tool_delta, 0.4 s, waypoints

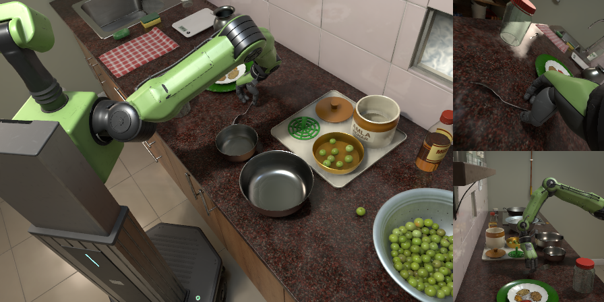R -43 871 978, 7 100 -5, -76 9 64, 28, tips 15 25 124, 23 68 125, 5 67 125, -10 40 66. Base. Camera 894, -11 76 64, 99 15 0

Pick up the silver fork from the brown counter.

R483499499504495505502t500500500i500501500m501502501r500500500 B500500500
